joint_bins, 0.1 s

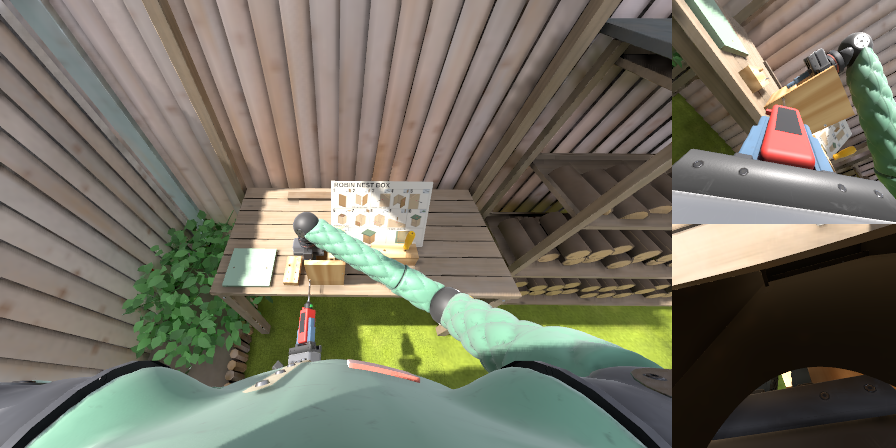R joints 28 13 -60 101 38 -105 65, 558 102 850, -13 1 -99, -1 -100 -1, 15. L joints 2 40 -87 113 -87 -87 -28, 337 103 822, 100 1 0, 1 -70 71, 42. Torso joints 891. Base. Head 0 52. Camera 133 3 1644, 61 0 -79, 0 -100 0

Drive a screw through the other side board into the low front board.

128 128 128 128 128 128 128 1 128 128 128 128 128 128 128 74 128 128 128 128 128 128
